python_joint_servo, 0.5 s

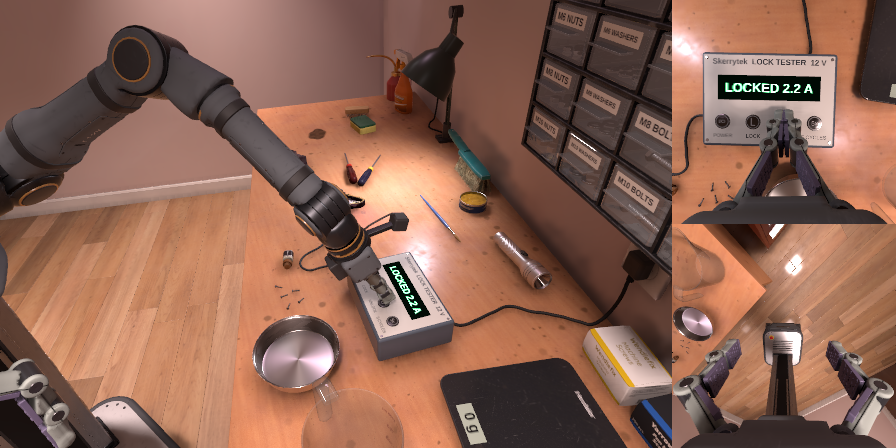R joints 112 -21 4 8 -114 22, 606 3 1124, 0 0 -100, 0 -100 0, 106. L joints -47 144 81 116 -37 72, 585 522 868, 24 35 -90, 82 -57 0, 0. Torso joints 596. Camera 871 78 1411, -53 61 -59, 79 62 -7
right.servo_j([1.952, -0.359, 0.064, 0.142, -1.990, 0.392])
right.gripper.move(0.106)
left.servo_j([-0.812, 2.505, 1.417, 2.033, -0.654, 1.249])
left.gripper.move(0.000)
torso.move(0.596)

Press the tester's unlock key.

right.servo_j([1.950, -0.359, 0.068, 0.141, -1.991, 0.392])
left.servo_j([-0.798, 2.499, 1.424, 2.024, -0.661, 1.250])
